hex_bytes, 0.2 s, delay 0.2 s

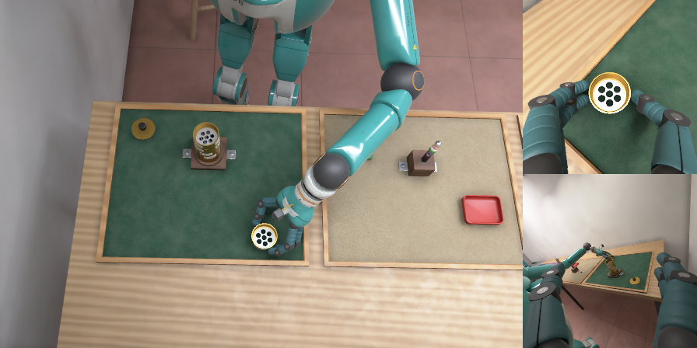R -358 808 792, 49 7 -87, -83 33 -44, 126, tips 0 -75 146, 12 74 147, -12 74 147. L 51 1096 261, -51 78 -36, -57 1 82, 58, tips 0 38 145, 12 -37 147, -12 -37 147. Base. Camera 1122, 3 94 35, 100 -3 0

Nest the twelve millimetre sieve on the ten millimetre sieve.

8008008008008008000008008008008008008008008008007F580080C800800800B2E8007A97E98008317F68008327F5800800800
